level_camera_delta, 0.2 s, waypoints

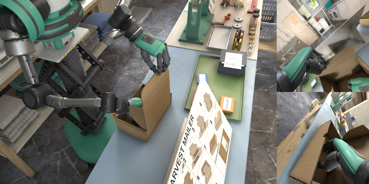R -59 764 569, 29 94 -15, 54 -3 84, 42, tips 15 18 124, 21 75 126, 4 75 125, -13 76 122, -27 78 109. L 23 513 578, 18 98 -12, -83 22 51, 0, tips 15 -38 124, 19 -51 125, 5 -52 124, -13 -52 121, -28 -51 109. Base. Camera 784, -6 73 69, 100 9 0

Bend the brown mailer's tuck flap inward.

R500510500498500502504t499500500i502507500m499500500r500500500l500501500 L489507507498500497500t502480492i500511495m500504498r500503498l500501500 B500500500
